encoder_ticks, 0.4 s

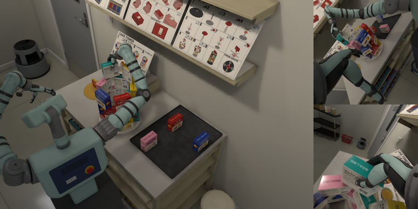R joints 37 94 20 81 134 -113 62, 463 -498 403, 9 38 -92, 98 -22 1, 41, tips 13 13 105, 17 66 105, 3 66 105. L joints 102 31 -41 78 145 -111 10, 461 -48 360, -4 -1 -100, 20 98 -2, 81, tips 13 27 93, 18 -105 94, 4 -105 95. Torso joints 202. Base. Camera -839 132 1417, 57 -44 -69, -61 -79 1
2466,3119,2270,2974,3575,768,2758,41,13,13,105,17,66,105,3,66,105,3212,2404,1587,2932,3703,786,2167,81,13,27,93,18,-105,94,4,-105,95,202,0,0,2048

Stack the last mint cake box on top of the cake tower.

2433,3103,2302,2989,3564,766,2761,30,13,17,105,17,64,105,3,64,105,3212,2404,1587,2933,3703,786,2167,81,13,27,93,18,-105,94,4,-106,94,202,0,0,2048
